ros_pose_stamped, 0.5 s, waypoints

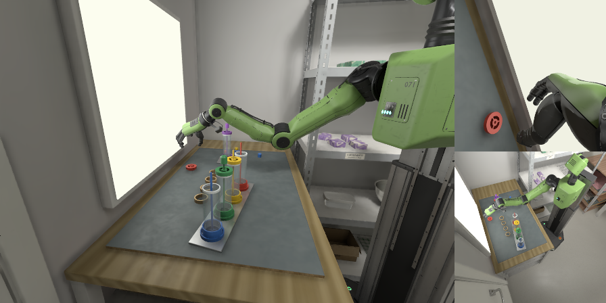R 670 -438 145, 5 -54 -84, 100 3 4, 61, tips 15 9 124, 24 85 125, 6 85 125, -10 40 66. Base. Camera 651 467 412, -15 -94 -32, -99 16 0
pose: {position: {x: 0.6697, y: -0.4380, z: 0.1454}, orientation: {x: 0.671, y: 0.685, z: -0.182, w: 0.218}}
gripper: {position: 0.0606}
thumb: {thumb_x: 0.0150, thumb_y: 0.0094, thumb_z: 0.1240}
index: {index_x: 0.0236, index_y: 0.0850, index_z: 0.1250}
middle: {middle_x: 0.0060, middle_y: 0.0849, middle_z: 0.1253}
ring: {ring_x: -0.0098, ring_y: 0.0403, ring_z: 0.0656}
base: {forward: 0.0000, left: 0.0000, turn_left: 0.000}

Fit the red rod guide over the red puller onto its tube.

pose: {position: {x: 0.6708, y: -0.4416, z: 0.0611}, orientation: {x: 0.685, y: 0.676, z: -0.177, w: 0.205}}
gripper: {position: 0.0612}
thumb: {thumb_x: 0.0152, thumb_y: 0.0083, thumb_z: 0.1248}
ring: {ring_x: -0.0098, ring_y: 0.0403, ring_z: 0.0657}
base: {forward: -0.0001, left: 0.0000, turn_left: 0.000}
